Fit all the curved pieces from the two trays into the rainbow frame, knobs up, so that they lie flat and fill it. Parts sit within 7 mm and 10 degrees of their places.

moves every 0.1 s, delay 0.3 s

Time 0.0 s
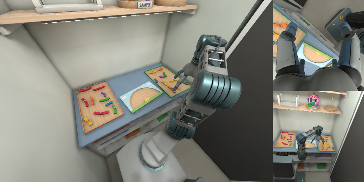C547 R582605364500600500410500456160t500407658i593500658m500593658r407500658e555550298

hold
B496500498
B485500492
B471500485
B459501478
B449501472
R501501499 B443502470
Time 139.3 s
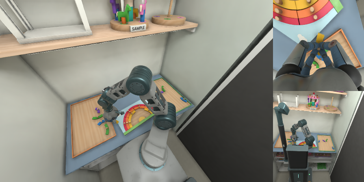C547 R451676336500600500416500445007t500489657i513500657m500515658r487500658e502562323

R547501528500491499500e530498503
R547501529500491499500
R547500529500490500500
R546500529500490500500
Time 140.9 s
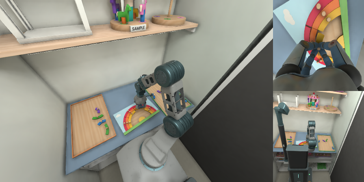C547 R507679370500600500447500415007t500489657i513500657m500514658r487500657e534560331

Rm499483491
R500503500m499483491
R500508500500500501500m499483491
R501512500m498483491
R501513500m498483491
R500512501m498483491
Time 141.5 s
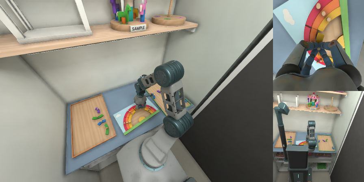C547 R507680370500600500447500415007t500489657i513500657m500515658r487500657e534560332

R500510500m498483491
R499508501m498483491
R498508503m498483491
R497506504m498483491
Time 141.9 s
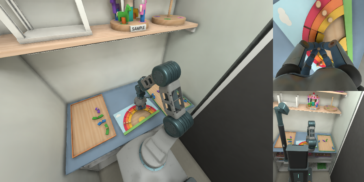C547 R507685370500600500447500415007t500489657i513500657m500515658r487500657e532562335

R498505502m498483491
Rm498483491
Rm498483491
R500501501m498483491r516501491
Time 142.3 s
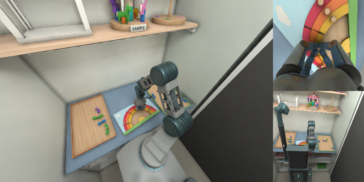C547 R507688371500600500447500415007t500489657i513500657m500515658r487500657e530564337

Rm498483491r516501491
Rm498483491r516501491
Rm498483491r516501491
Rt500507496i490501494m499487493r512501493
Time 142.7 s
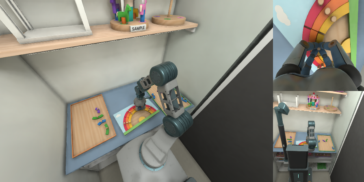C547 R507688371500600500447500415007t500489657i513500657m500515658r487500657e530564337

Rt500502499i496500498m499496498r504500498
Rt500499500i501500500m500501500r499500500
Rt500497500i503500500m500503500r497500500
Rt500495500i505500500m500505500r495500500
Rt500490500i509500500m500508500r491500500
Rt500489500i506500500m500508499r491500500
Rt500491500m500507499r493500500
R500500500t500497500r499500500
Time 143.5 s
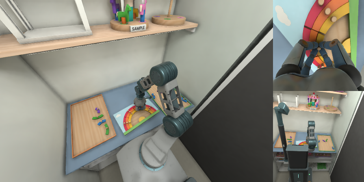C547 R507688371500600500447500415014t500485657i517500657m500518658r484500657e530564337

R500496500t500501500m500498500
R499491499t500503500r502500500
R497487499500499500500
R493484498500497500500m500498500
